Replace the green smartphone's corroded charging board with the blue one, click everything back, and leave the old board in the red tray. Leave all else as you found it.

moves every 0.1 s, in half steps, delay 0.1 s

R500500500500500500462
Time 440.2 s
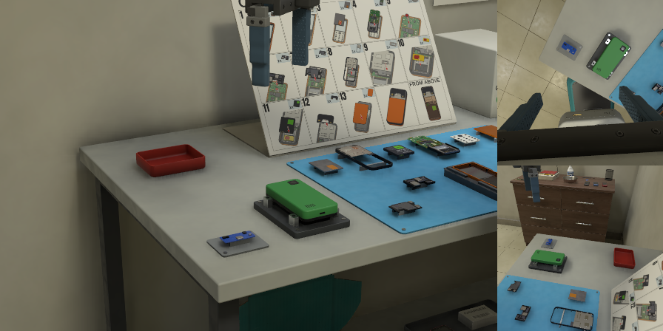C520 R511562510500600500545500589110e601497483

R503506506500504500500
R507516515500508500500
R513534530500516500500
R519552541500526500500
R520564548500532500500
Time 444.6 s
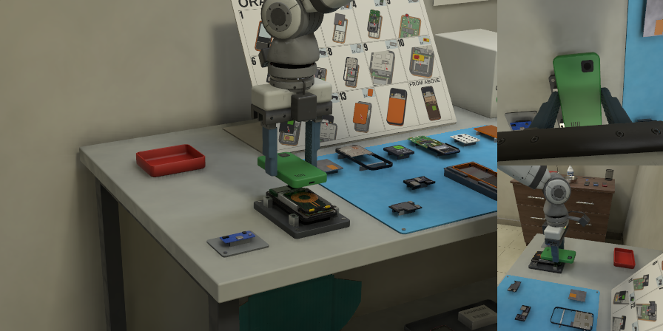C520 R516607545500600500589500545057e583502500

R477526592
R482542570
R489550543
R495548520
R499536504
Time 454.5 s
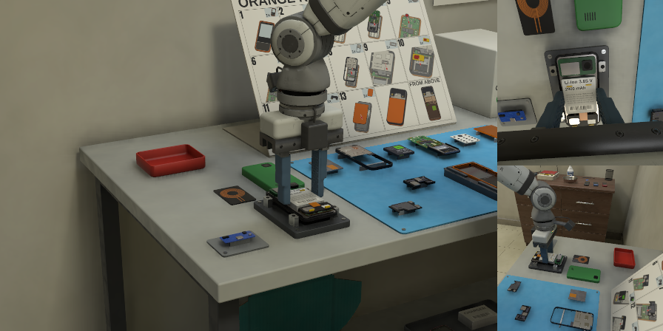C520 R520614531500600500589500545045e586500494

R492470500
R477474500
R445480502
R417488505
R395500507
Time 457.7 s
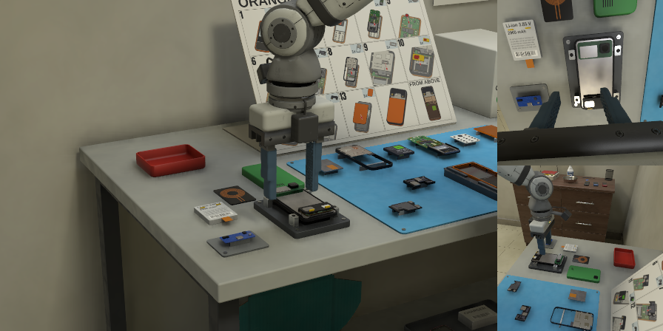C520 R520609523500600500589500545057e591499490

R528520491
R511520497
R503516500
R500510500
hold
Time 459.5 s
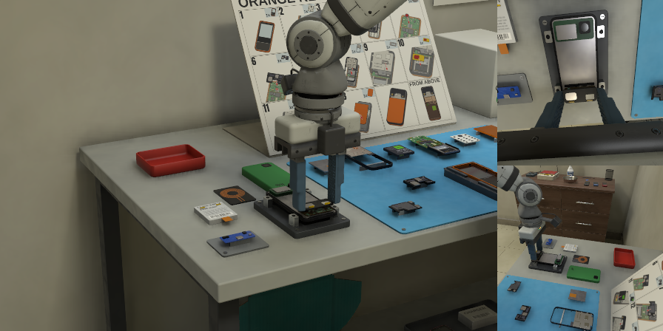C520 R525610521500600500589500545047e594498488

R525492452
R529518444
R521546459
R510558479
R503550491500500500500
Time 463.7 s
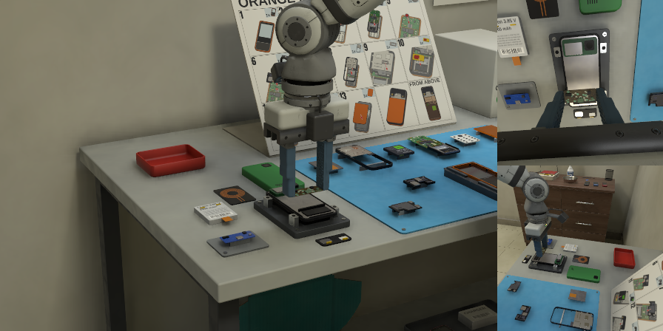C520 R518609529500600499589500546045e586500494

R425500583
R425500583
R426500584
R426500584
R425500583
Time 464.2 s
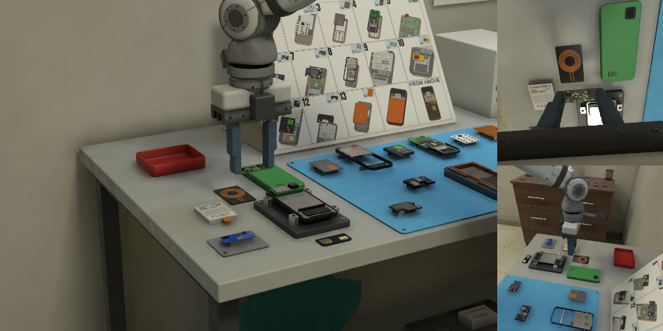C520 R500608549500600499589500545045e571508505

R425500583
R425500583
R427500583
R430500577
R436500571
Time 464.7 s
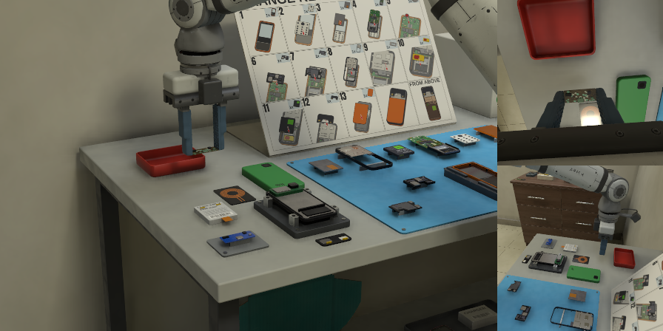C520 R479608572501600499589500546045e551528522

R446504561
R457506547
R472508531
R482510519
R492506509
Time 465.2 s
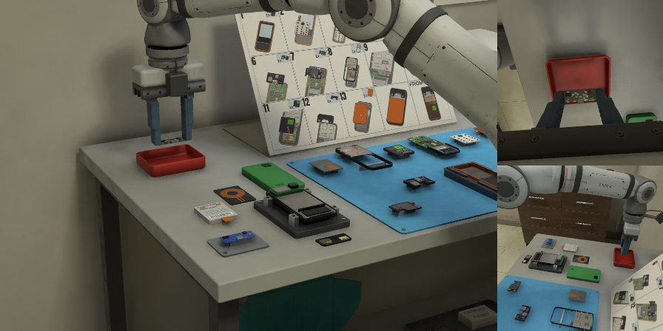C520 R468610585500600499589500546045e543543530

hold
hold
hold
R501516501
R504530504
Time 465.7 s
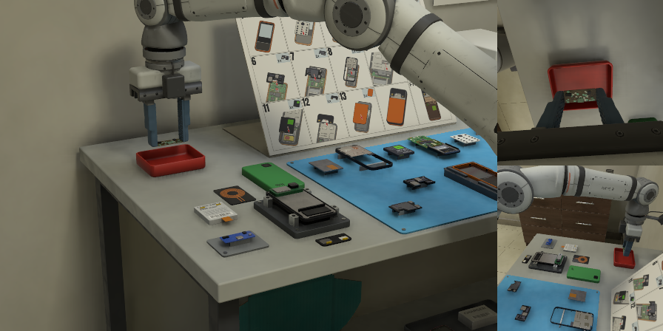C520 R467611586500600500589500546045e542545531

R503540503
R501538501
R500530500
R500520500
R500510500
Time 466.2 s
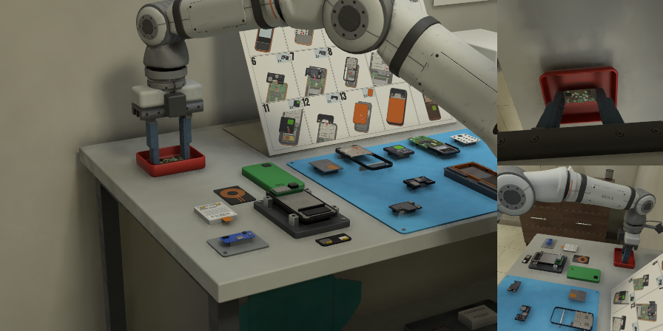C520 R467619586500600500589500546045e541546532

hold
hold
R500500500500500500510
R500500500500500500506
hold
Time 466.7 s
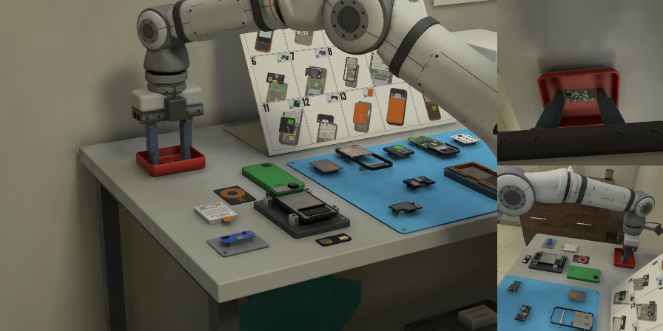C520 R467620586500600500589500546052e541547532

hold
R500492500
R500476500
R507456487
R515442464
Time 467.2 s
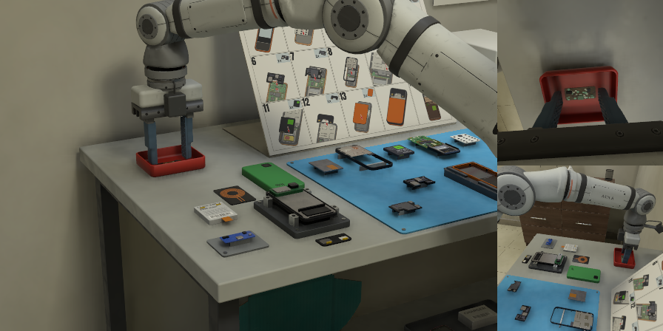C520 R468616586500600500589500546051e542545531

R525446435
R531468411
R538488398
R541496392
R541498392
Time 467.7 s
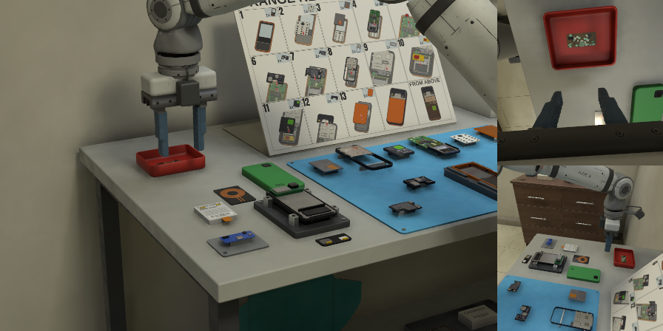C520 R476609563500600500589500545051e553524516

R541500392
R540500393
R540500393
R540500393
R543498393
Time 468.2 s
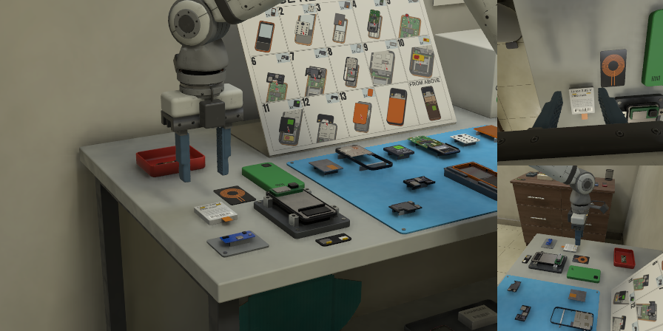C520 R485609538500600500589500545051e562513504

R540500396
R537504402
R531512413
R525520432
R516524455
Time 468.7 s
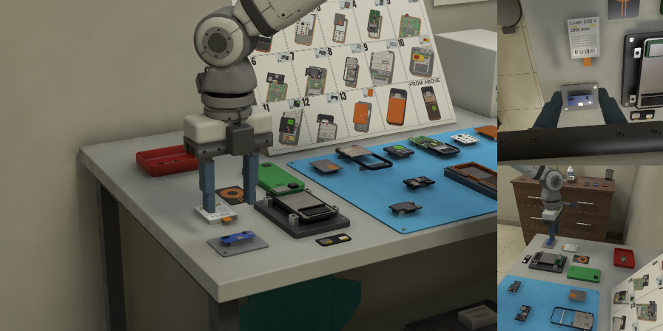C520 R495611511500600500589500546051e573504491

R510526476
R504518490
hold
R500502500
hold
hold
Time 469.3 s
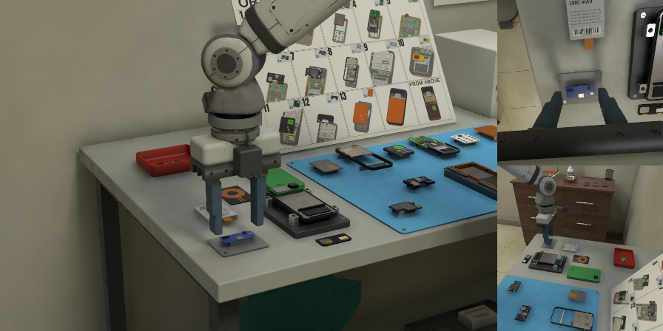C520 R497615508500600500589500545051e572505490

R500508500501500499505
R501516501
R500518500
R501514501
R500508500
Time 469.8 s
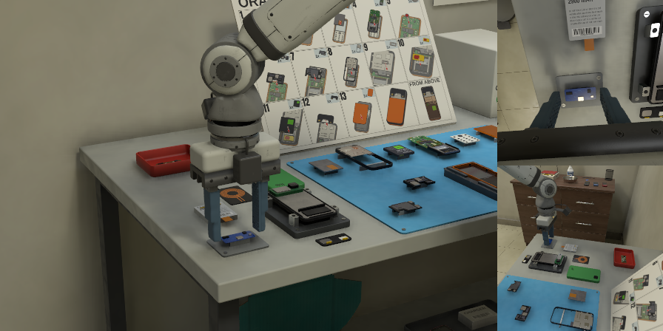C520 R497618508501600500589499545056e571505490

hold
hold
hold
R500500500500500500460
R500500500500500500460
R500500500500500500460
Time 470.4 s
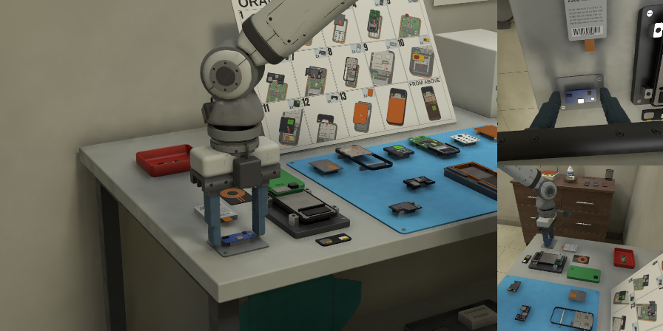C520 R497619508501600500589499546050e570506490

R500498500500500500460
R501498499500500500490
R500500500500500500490
R500494500500500500490
R501486501
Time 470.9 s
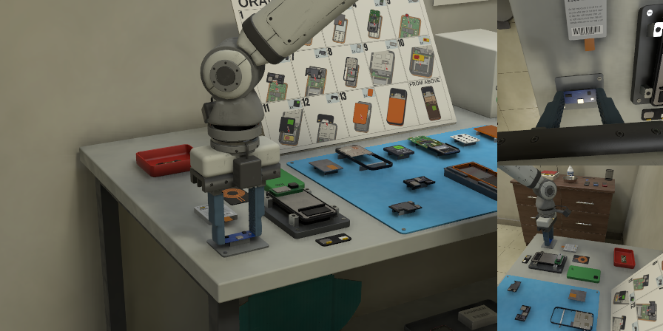C520 R497619508501600500589499546045e570506490

R510470504
R526458511
R548456522
R573468534
R584484540
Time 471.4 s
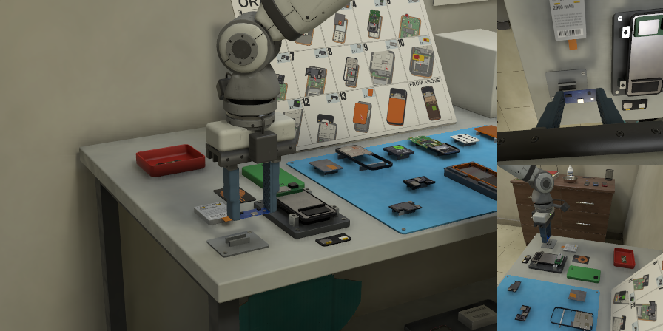C520 R506610513500600500589500546045e582501489

R581496540500500500500
R571502533
R557506528
R541510521
R526512511
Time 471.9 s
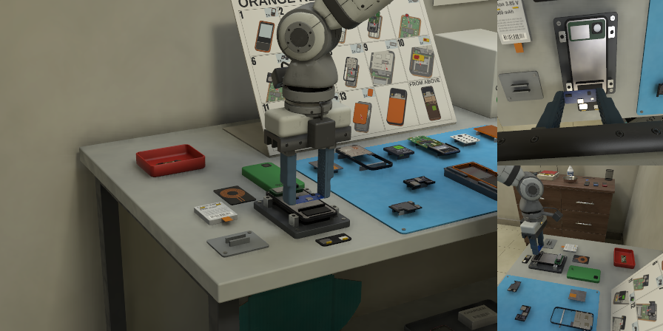C520 R523610521500600500589500546045e593498489

R514510505
hold
hold
hold
R500508500
R499514501
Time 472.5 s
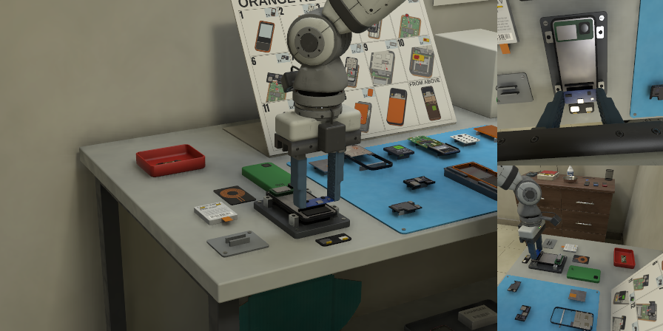C520 R525612522500600500589500546045e593498489

R499514501
R500510500
R500508500
R500506500
hold
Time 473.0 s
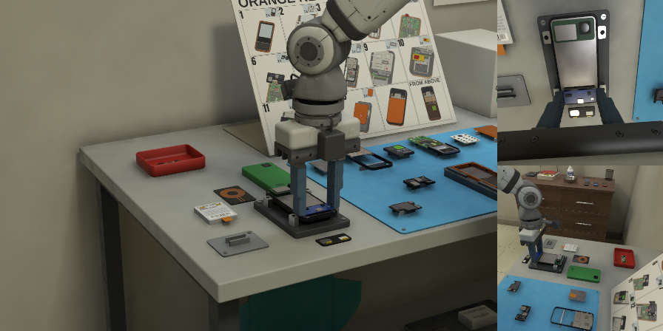C520 R525615522500600500589500546045e591499490

hold
R500502500500500500510
R500502500500500500506
hold
hold
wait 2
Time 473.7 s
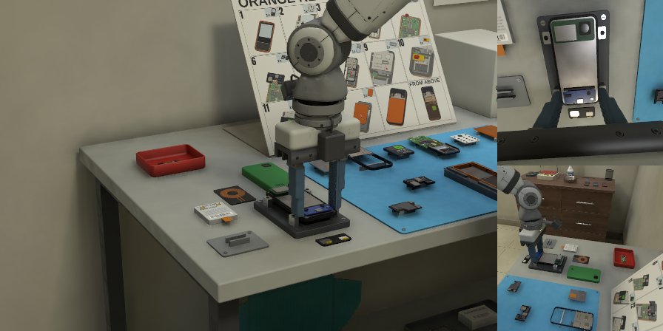C520 R525615522500600500589500546051e591499490

R499500499
R499494499
R500488497
R501486499
hold
R500496500
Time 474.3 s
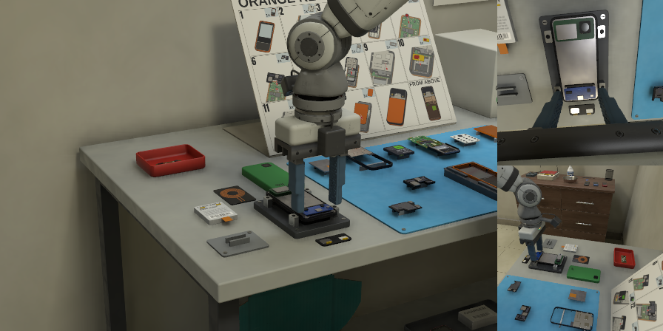C520 R525613522500600500589500546051e592498489

hold
hold
hold
R500500500500500500477
hold
hold
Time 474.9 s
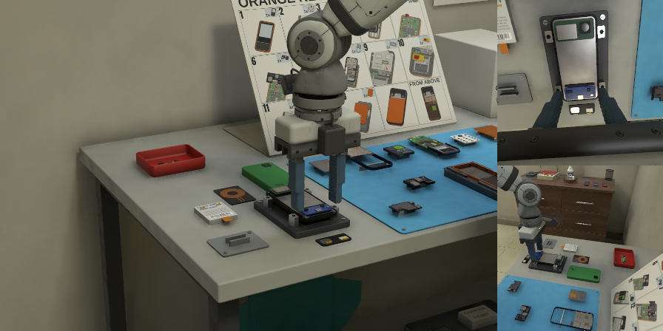C520 R525612522500600500589500546043e593498489

hold
hold
hold
R500502500
R500504500
R500506500
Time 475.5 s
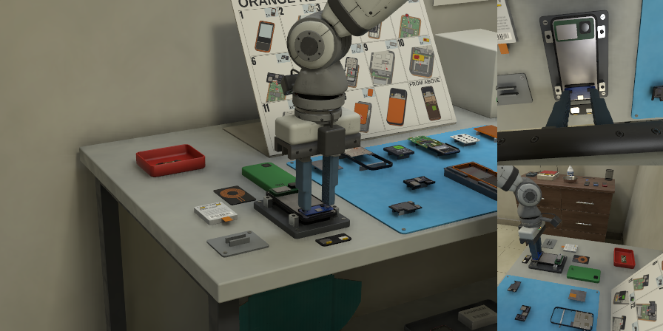C520 R525613521500600500589500546028e592498489

R500506500
R500506500
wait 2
R500508500
R500514500
R500520500
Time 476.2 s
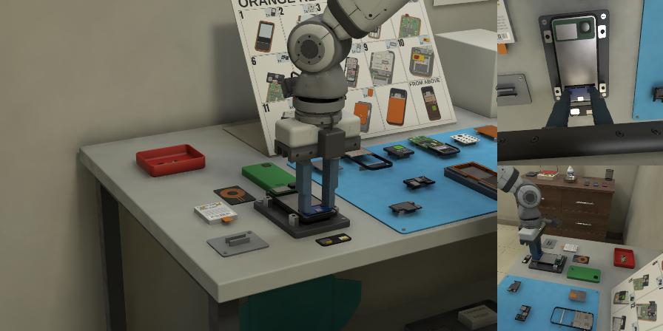C520 R525614521500600501589500546028e592498489

R500524500499500499500
hold
hold
R500516500
R500510500
R500508500
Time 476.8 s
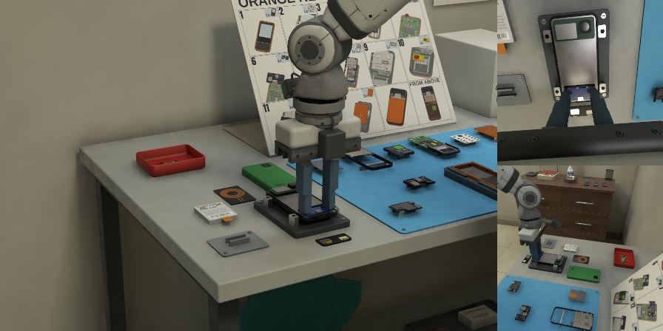C520 R525614521500600500589500546028e591499490

R500506500
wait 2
R500490500500500500529
R503476494
R515472470
R526484447500502500500
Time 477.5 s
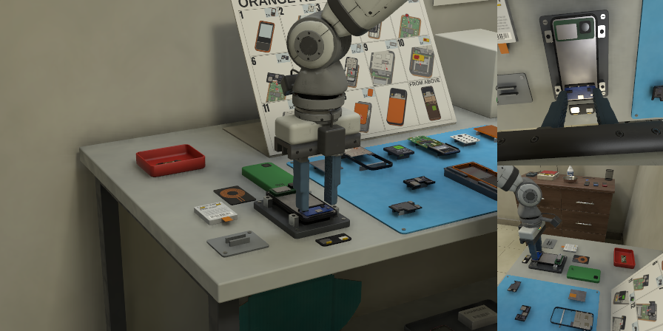C520 R525611521500600500589500546045e595498487

R526508447
R519528463
R510534481
R503526491
R501514499
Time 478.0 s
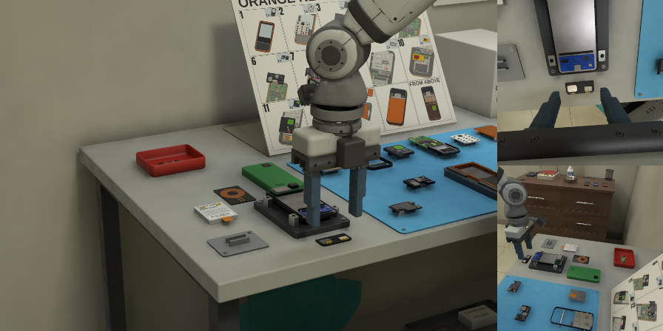C520 R530615511500600500589500545057e598497485

R500506500
hold
hold
R500512500
R499526501
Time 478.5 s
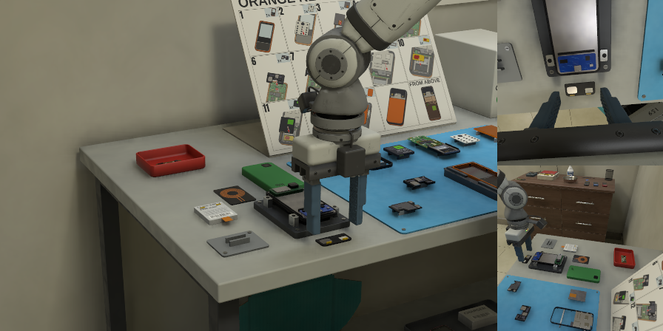C520 R530616511500600500589500545057e597497486

R499528501
R500520500
R500510500
R500504500
hold
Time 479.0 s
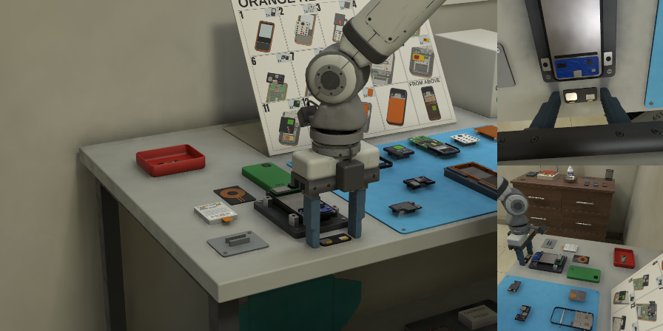C520 R530621511500600500589500545057e593498487

hold
R500502500500500500460
R500502500500500500460
R500502500500500500460
R500502500500500500460
R500502500500500500490
R500502500500500500490
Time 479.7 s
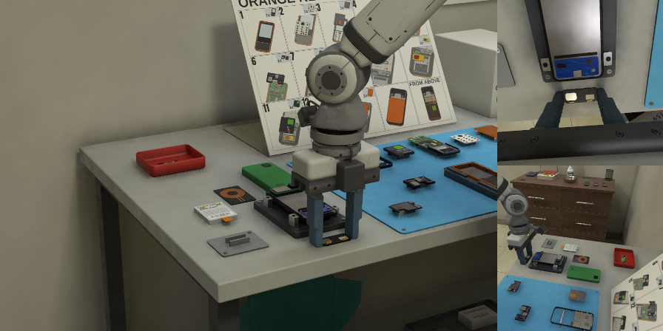C520 R530621511500600500589500545047e593498487

R500498500500500500490
R500488500
R499472501
R499454504
R493446516
R485452533
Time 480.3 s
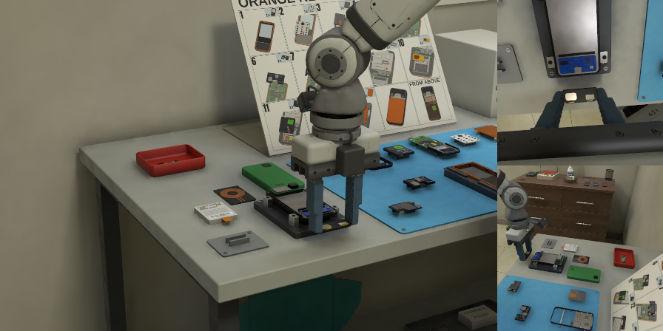C520 R529613512500600500589500545047e598497485

R479470541
R478492543
R483506534
R490514521
R496512510
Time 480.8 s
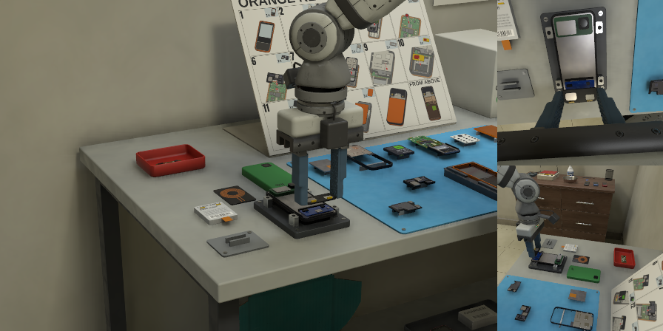C520 R525611521500600500589500545047e594498489

hold
hold
hold
R500506500
R500514500500498500500
R500514500
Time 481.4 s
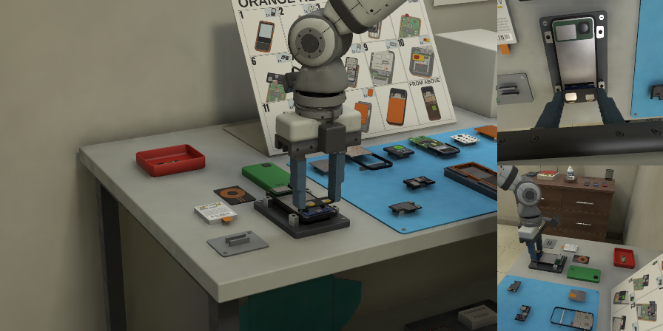C520 R525612522500600500589500545047e593498489

R500508500
hold
hold
R500510500
R500516500
R500522500
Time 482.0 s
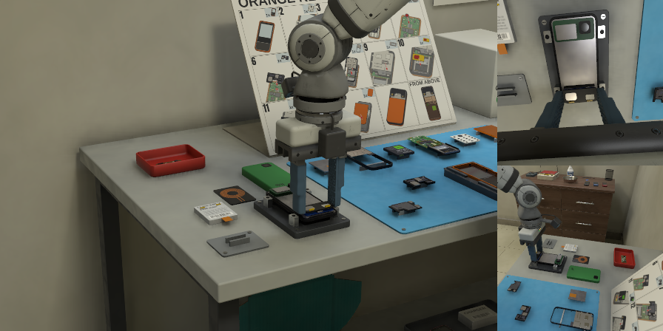C520 R525614522499600500589500546047e592498490

R500528500499500499500
hold
hold
R500518500
R500512500
R500508500
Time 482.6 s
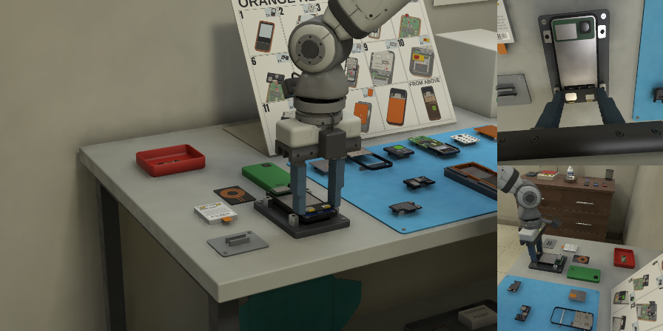C520 R525614522500600500589500546047e592499490

R500506500
R500504500
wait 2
R500504500500500500510
R500504500500500500509
hold
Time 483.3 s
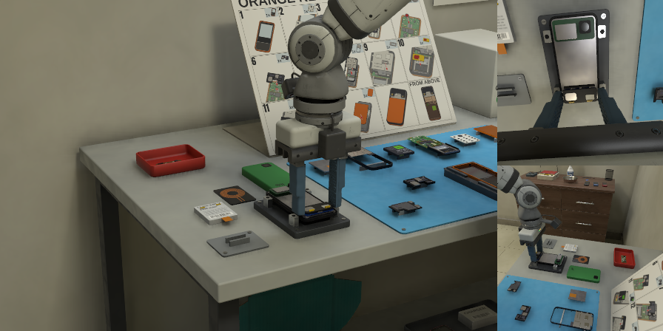C520 R525614522500600500589500546056e592499490

R500500500
R499492501
R496478501
R475470509
R441474518
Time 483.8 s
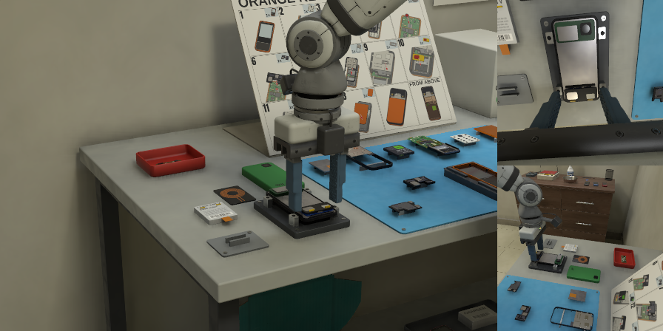C520 R523610522499600500589500546056e592498489

R413488527
R400496531
R399500532
R403506531
R418516526500502500500
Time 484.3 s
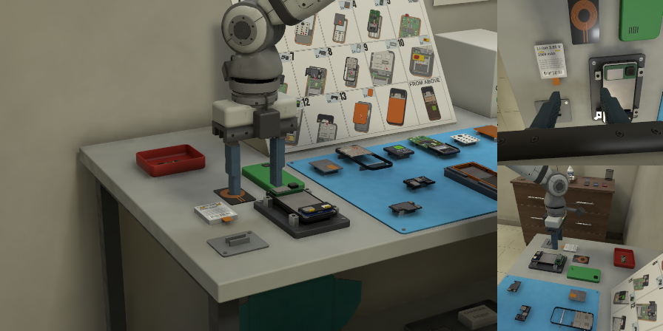C520 R498609530500600500589500546056e573505497

R438524521
R459528513
R480528506
R493520501
hold
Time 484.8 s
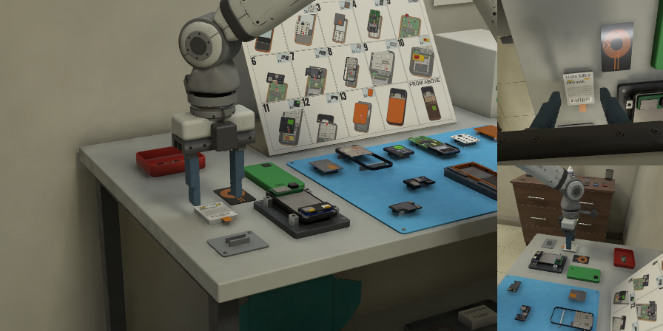C520 R489616533500600500589500545056e563511501

hold
hold
hold
R500510500
R501520499
R501522499
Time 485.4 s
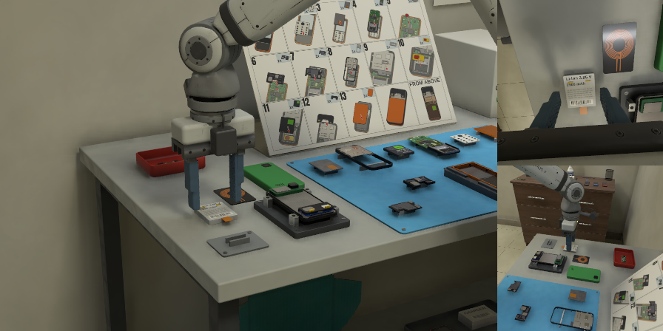C520 R489618533500600500589500545056e562512501

R500516500
R500508500
hold
hold
R500500500500498500491
hold
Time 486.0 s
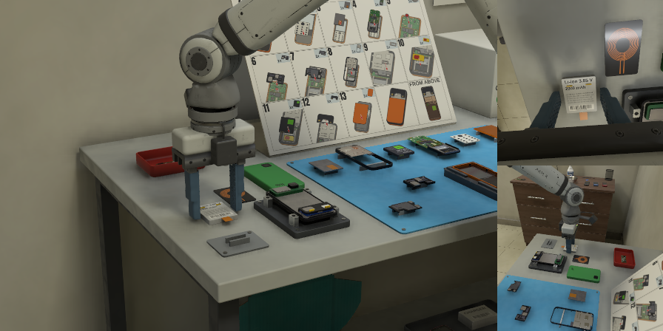C520 R489620533500600500589500545056e561512502

R500500500500500500500
R500500500500502500491
hold
hold
R500498500
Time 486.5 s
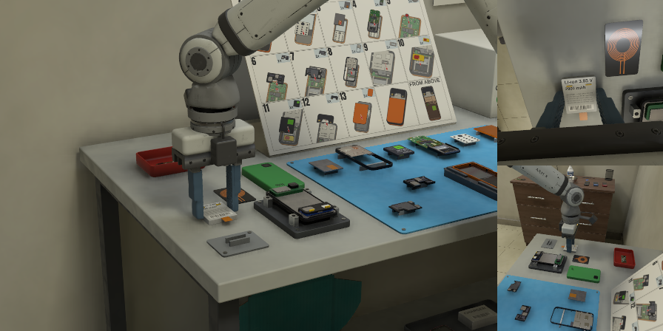C520 R489620533500600500589500545045e561512502

R500488500500500500491
R503476500
R516456498
R533442498
R562448496
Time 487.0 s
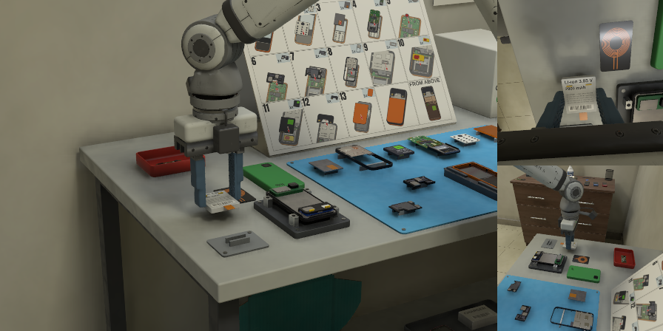C520 R490614533500600500589500545045e564510501

R588466496
R596486496500500500500
R590496493
R575504495
R562506496
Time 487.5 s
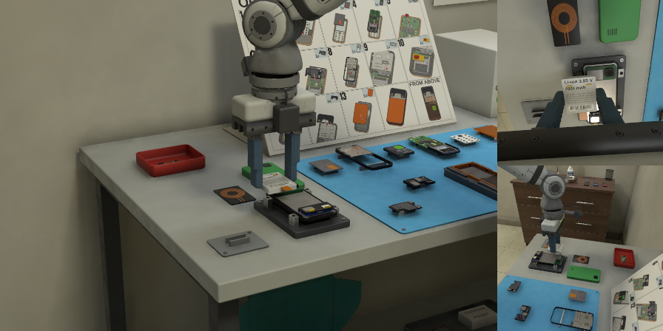C520 R514608531500600500589500545045e584501494

R541510498
R524512498
R510508498
hold
hold
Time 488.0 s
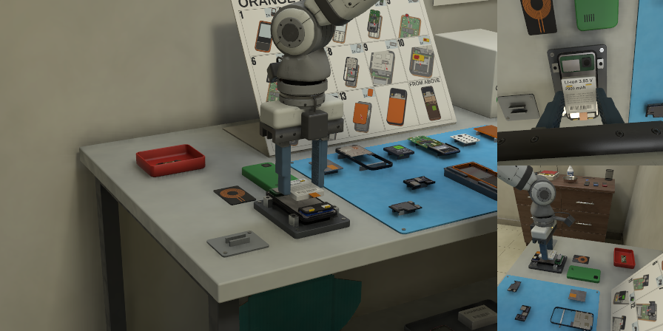C520 R520610531500600500589500545045e588500493

hold
R500508500
R500516500500498500500
R499518501
R501512501
R501508501
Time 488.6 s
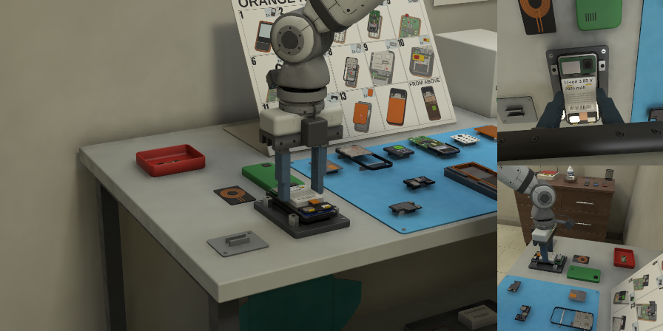C520 R520613531500600500589500546045e586500494

R500506500
hold
hold
R500506500
R500510500
R500514500
R500516500
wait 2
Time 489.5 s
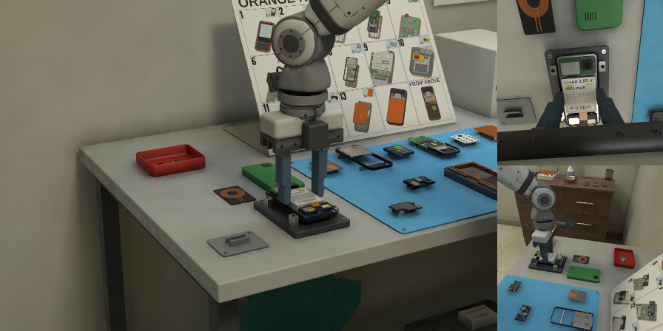C520 R520614531500600500589500546045e586500495

hold
R500510500
R500508500
R500506500
hold
R500504500
hold
hold
R500504500500500500511
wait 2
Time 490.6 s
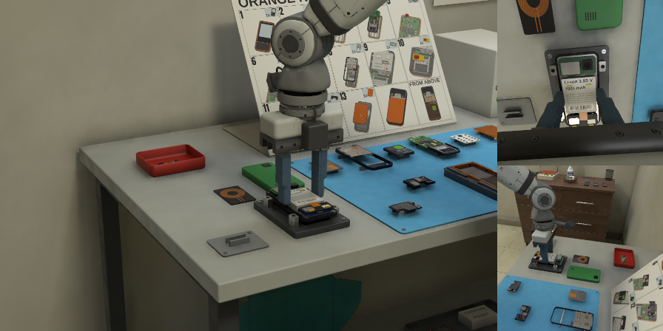C520 R520614531500600500589500546054e586501495

R500502500
R500492500
R499478501
R486468511
R462468533
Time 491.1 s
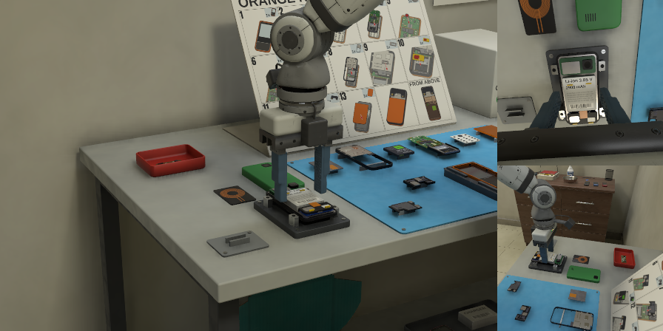C520 R519612531500600500589500546056e586500494

R440478553
R427490563
R427500563
R431510559
R444520549
